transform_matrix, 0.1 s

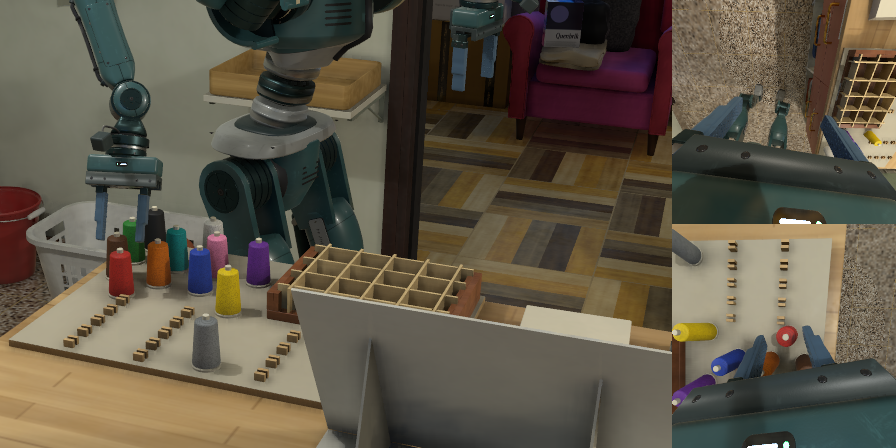R 50 -579 115, 20 -39 -90, -89 -46 0, 51. L 410 -75 323, 0 0 -100, 0 -100 0, 110. Base. Camera 1154 -1819 772, -47 81 -36, 86 51 3
right matrix: 0.411 -0.890 0.199 0.050 -0.800 -0.456 -0.389 -0.579 0.437 0.001 -0.900 0.115; gripper: 0.051
left matrix: 1.000 0.002 0.000 0.410 0.002 -1.000 0.000 -0.075 0.000 0.000 -1.000 0.323; gripper: 0.110
base: 0.000 0.000 0.000

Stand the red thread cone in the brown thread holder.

right matrix: 0.410 -0.891 0.197 0.050 -0.801 -0.455 -0.388 -0.579 0.436 0.001 -0.900 0.110
